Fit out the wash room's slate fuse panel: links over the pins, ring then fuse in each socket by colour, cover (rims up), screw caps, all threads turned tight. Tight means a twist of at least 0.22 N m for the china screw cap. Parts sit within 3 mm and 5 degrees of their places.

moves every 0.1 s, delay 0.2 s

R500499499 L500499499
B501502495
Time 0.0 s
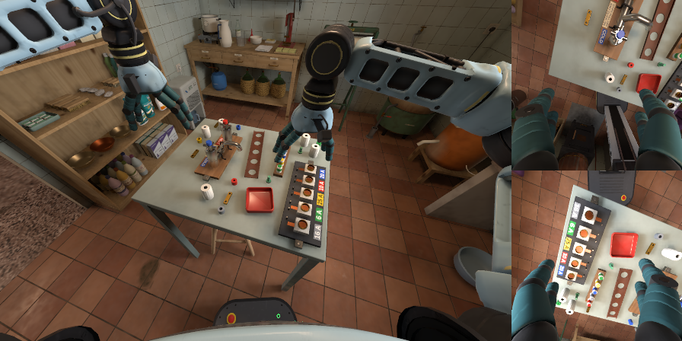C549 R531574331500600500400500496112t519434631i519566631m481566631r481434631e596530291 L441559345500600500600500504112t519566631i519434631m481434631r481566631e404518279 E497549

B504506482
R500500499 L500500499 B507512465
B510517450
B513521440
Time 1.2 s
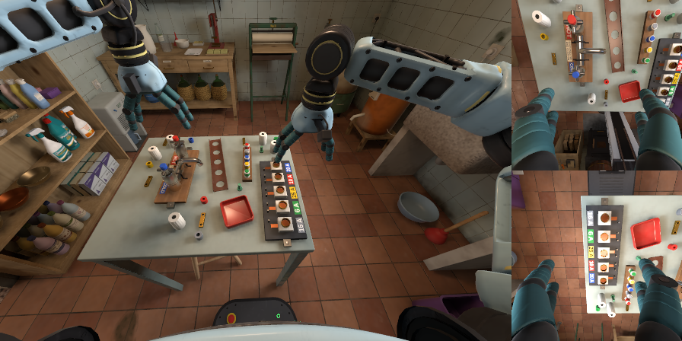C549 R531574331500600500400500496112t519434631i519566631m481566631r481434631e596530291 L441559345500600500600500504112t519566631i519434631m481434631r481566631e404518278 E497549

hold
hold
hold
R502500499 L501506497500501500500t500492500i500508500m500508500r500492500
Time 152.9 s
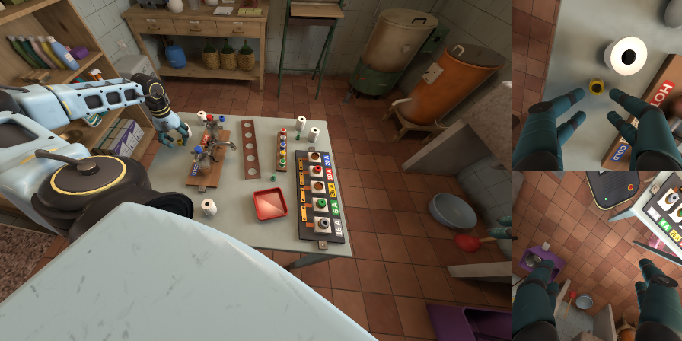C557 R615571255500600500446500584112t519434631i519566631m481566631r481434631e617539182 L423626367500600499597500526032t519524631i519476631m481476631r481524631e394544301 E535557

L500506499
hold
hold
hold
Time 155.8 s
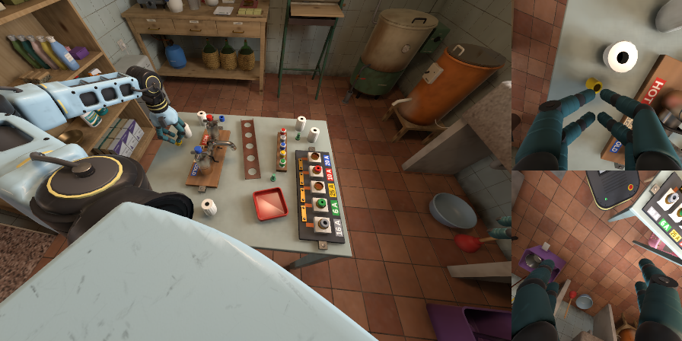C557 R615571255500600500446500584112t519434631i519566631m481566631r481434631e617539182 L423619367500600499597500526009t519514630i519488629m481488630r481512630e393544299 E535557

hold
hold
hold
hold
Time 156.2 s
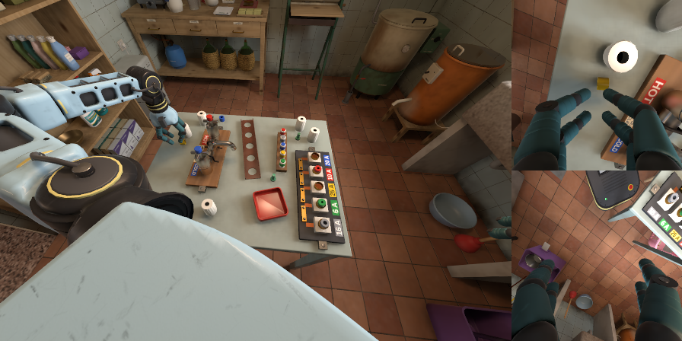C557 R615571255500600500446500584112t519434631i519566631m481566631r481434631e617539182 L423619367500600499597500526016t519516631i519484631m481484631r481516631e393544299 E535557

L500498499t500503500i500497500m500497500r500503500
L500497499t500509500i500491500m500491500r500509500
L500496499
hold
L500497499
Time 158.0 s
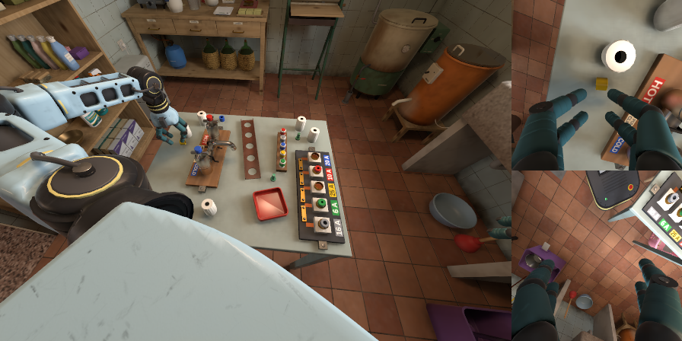C557 R615571255500600500446500584112t519434631i519566631m481566631r481434631e617539182 L424622367500600500597500522021t519520630i519483630m481484629r481516629e394544300 E535557

L503521499
L501517498
L500511499
L499506499
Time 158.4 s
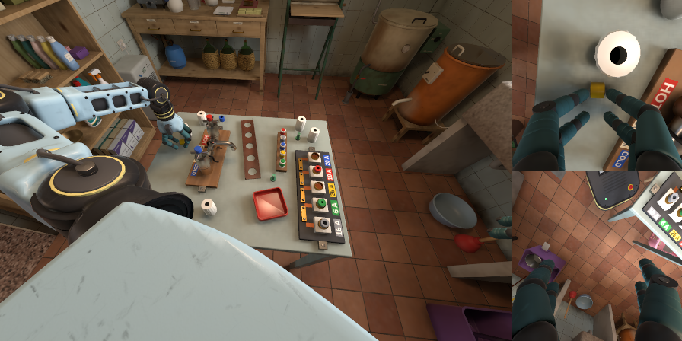C557 R615571255500600500446500584112t519434631i519566631m481566631r481434631e617539182 L425629367500600500598500520026t519522631i519479631m481480631r481520631e395545303 E535557

hold
hold
hold
Lt500495500i500506500m500506500r500494500
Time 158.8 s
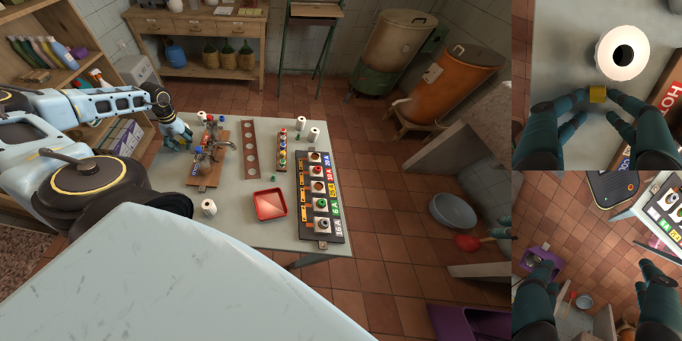C557 R615571255500600500446500584112t519434631i519566631m481566631r481434631e617539182 L425630367500600500598500520028t519522631i519478631m481478631r481522631e395545303 E535557

Lt500489500m500510500r500490500
Lm500505500r500495500
Lt500495500i500506500m500505500r500495500
Lt500500501i500503500m500502500r500498500
Lt500498499i500506498m500506498r500494498
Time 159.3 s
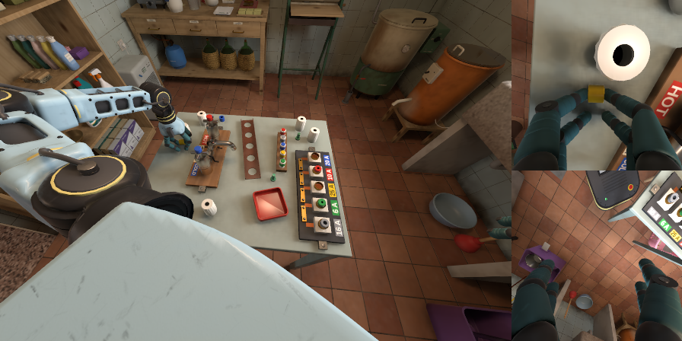C557 R615571255500600500446500584112t519434631i519566631m481566631r481434631e617539182 L425630367500600500598500520012t519512631i519484631m481485631r481515631e395545303 E535557

Lt500495498i500507497m500507497r500493497
Lt500496498i500504498m500504498r500496498
Lt500496499i500505498m500503499r500497499
Lt500497499
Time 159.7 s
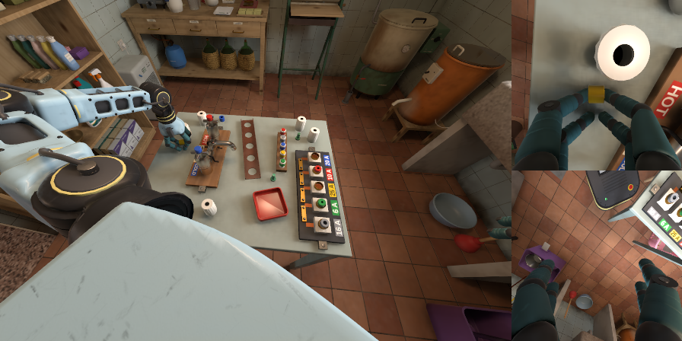C557 R615571255500600500446500584112t519434631i519566631m481566631r481434631e617539182 L425630367500600500598500520008t519511630i519487630m481492629r481508629e395545303 E535557

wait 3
L500498499
L500496498500499500500
L501494497500493500500
L501494495500485500500
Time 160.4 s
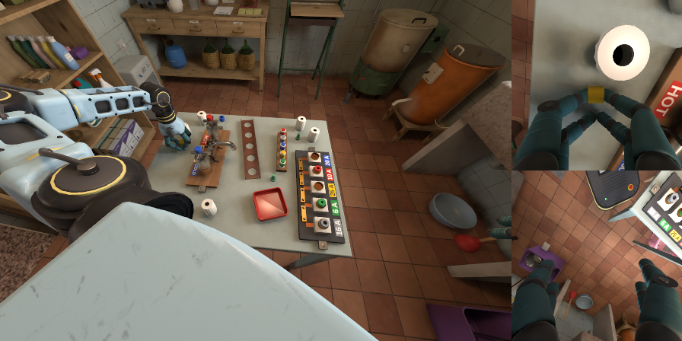C557 R615571255500600500446500584112t519434631i519566631m481566631r481434631e617539182 L425630367500600500598500520008t519511630i519487630m481492629r481508629e395545303 E535557

L502495493500475500500
L503497490500468500500
L503499489500463500500t500497499i500506498m500501500r500499500e496500493
L503499488500460500500t500496498i500507497m500502499r500497499e496502493
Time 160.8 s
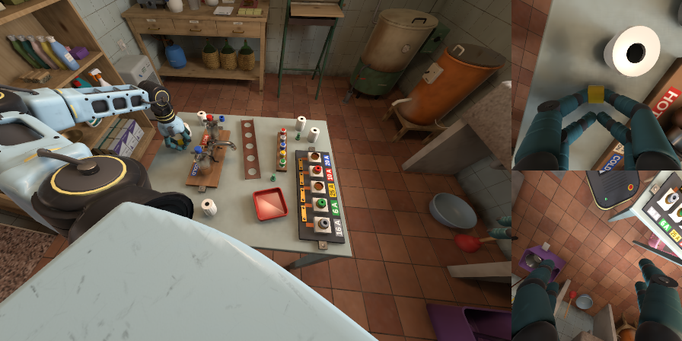C557 R615571255500600500446500584112t519434631i519566631m481566631r481434631e617539182 L426628365500600500587500550008t519511630i519487630m481492629r481508629e395544301 E535557

L503500488500460500500t500495498i500509497m500504499r500496499
L503500489500463500500t500494498i500510497m500505498r500495498
L502502491500470500500t500494498i500511496m500506498r500495498
L502504494500479500500t500493497i500511495m500506497r500494497
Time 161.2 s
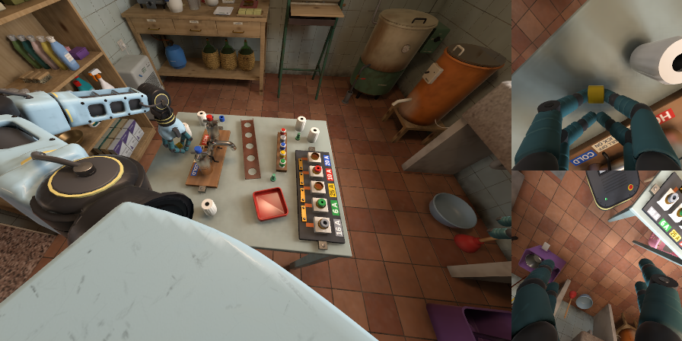C557 R615571255500600500446500584112t519434631i519566631m481566631r481434631e617539182 L427629361500600500559500581007t519511630i519487630m481493629r481506629e393544299 E535557

L501504496500488500500
L500504498t500495498i500508497m500504498r500496498
Lt500497500i500504499m500500501r500499500
Lt500498500m500499501r500501501
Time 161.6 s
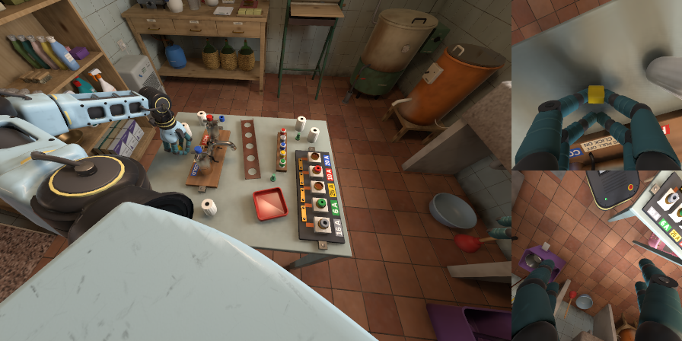C557 R615571255500600500446500584112t519434631i519566631m481566631r481434631e617539182 L427630360500600500542500591006t519510630i519488630m481494628r481506629e393544299 E535557

Li500504499
Lt500498499i500503499m500499500r500501500
Lt500499499
Li500502500
Lt500499500i500501500
Lt500501500i500499500r500501500
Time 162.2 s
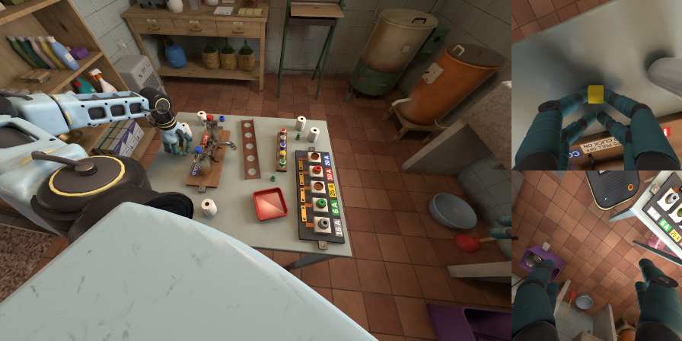C557 R615571255500600500446500584112t519434631i519566631m481566631r481434631e617539182 L427630360500600500542500591008t519511631i519487631m481492629r481508629e393544299 E535557

Lt500503500i500497499m500497500r500503500
Lt500505500i500495499m500495500r500505500
Lt500513500i500487500m500487501r500513501
Li500490501m500487502r500513502
Lt500507500i500495501m500490501
hold
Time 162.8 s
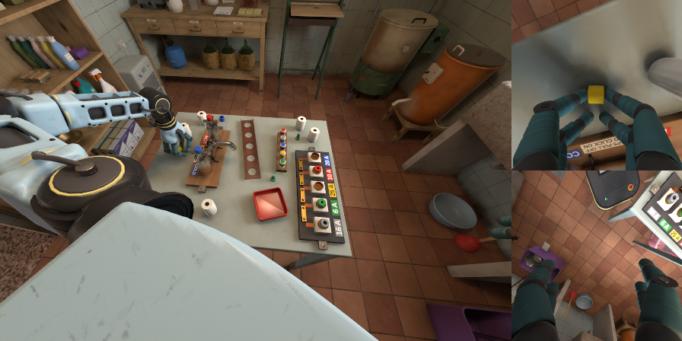C557 R615571255500600500446500584112t519434631i519566631m481566631r481434631e617539182 L427630360500600500542500591029t519522631i519477631m481482630r481518630e393544299 E535557

Lr500503500
hold
Lm500499500
hold
hold
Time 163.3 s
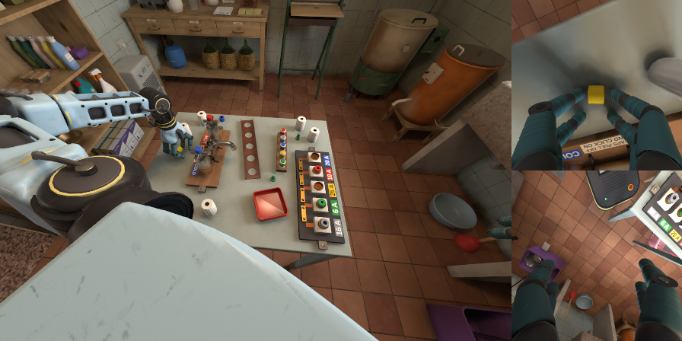C557 R615571255500600500446500584112t519434631i519566631m481566631r481434631e617539182 L427630360500600500542500591032t519524631i519476631m481476631r481524631e393544299 E535557

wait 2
L500499499
L500496499
L500492499
L500486499501504500500
L500483500501511500500
L499483502500524500500
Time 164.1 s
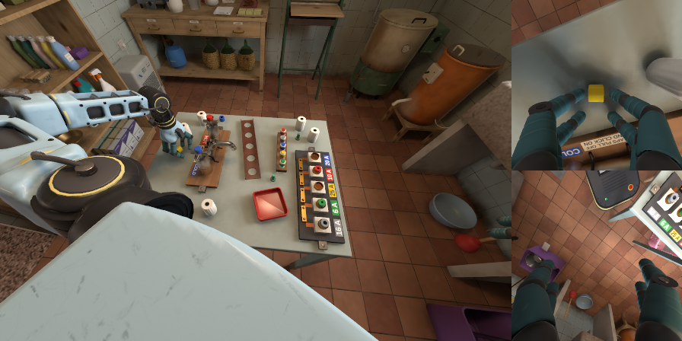C557 R615571255500600500446500584112t519434631i519566631m481566631r481434631e617539182 L427628360500600500543500590032t519524631i519476631m481476631r481524631e393544298 E535557

L498486504500536500500
L497491506500548500500
L497495507501556500500
L497497508501561500500e501503503
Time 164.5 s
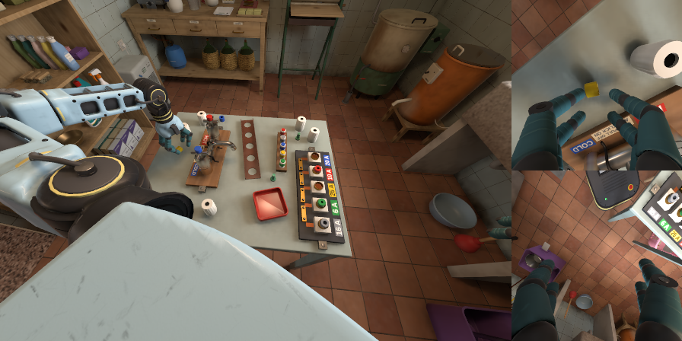C557 R615571255500600500446500584112t519434631i519566631m481566631r481434631e617539182 L426623362500600501580500560032t519524631i519476631m481476631r481524631e393543297 E535557

L497498508501562500500e501504503
L497498507501559500500e501504503
L497498506501554500500
L497498505501542500500
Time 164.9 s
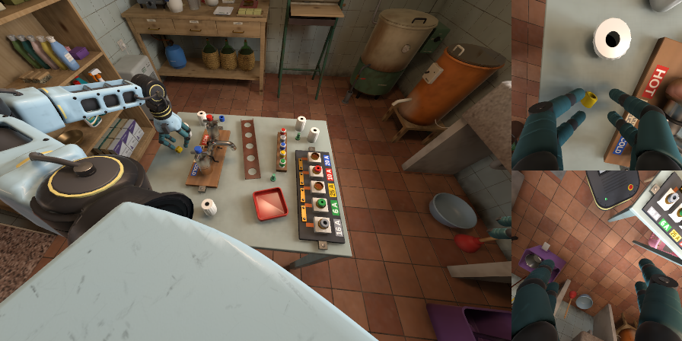C557 R615571255500600500446500584112t519434631i519566631m481566631r481434631e617539182 L426623364501600501600499500032t519524631i519476631m481476631r481524631e393544298 E535557

L498498503501529500500
L499499501500516500500
L500499500500507500500
hold
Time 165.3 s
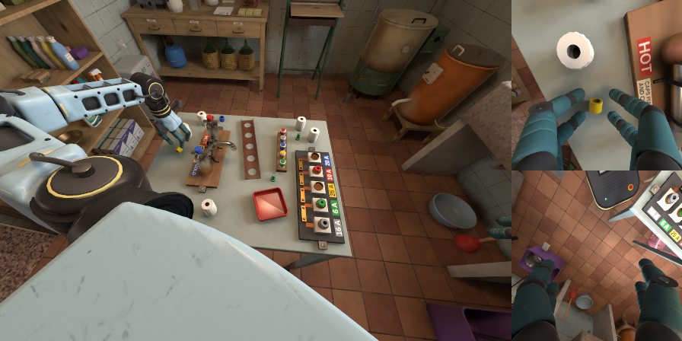C557 R615571255500600500446500584112t519434631i519566631m481566631r481434631e617539182 L425622366501600502592499460032t519524631i519476631m481476631r481524631e393544299 E535557

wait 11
L499502498500501500500
L499505498500502500500
L499510497
L500514498500502500500
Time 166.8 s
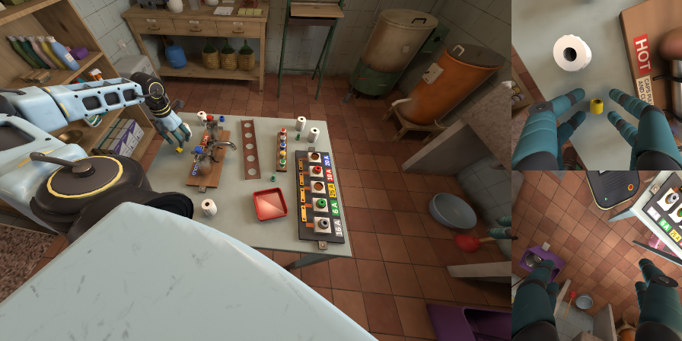C557 R615571255500600500446500584112t519434631i519566631m481566631r481434631e617539182 L425623366501600501590499457032t519524631i519476631m481476631r481524631e393544299 E535557

L500515498
L500515499
L500511498
L500508499
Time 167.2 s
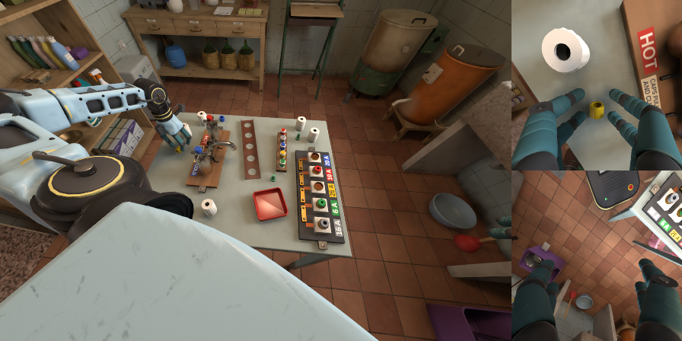C557 R615571255500600500446500584112t519434631i519566631m481566631r481434631e617539182 L425628366501600501590499456032t519524631i519476631m481476631r481524631e394545301 E535557

hold
hold
hold
hold
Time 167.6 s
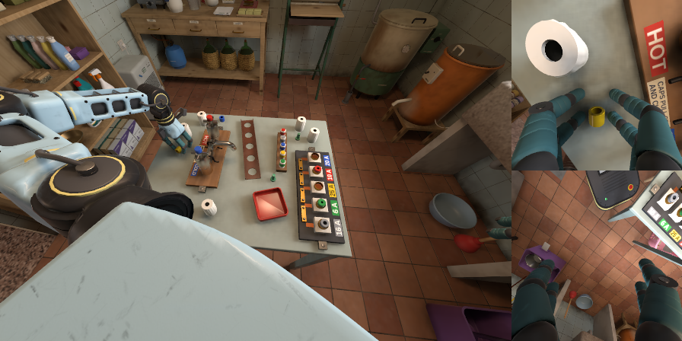C557 R615571255500600500446500584112t519434631i519566631m481566631r481434631e617539182 L425631366501600501590499456032t519524631i519476631m481476631r481524631e394545301 E535557

Lt500496500i500505500m500504500r500496500
hold
Lt500496500i500505500m500504500r500496500
Lt500496500i500504500m500504500r500496500
Lt500496500m500504500r500496500
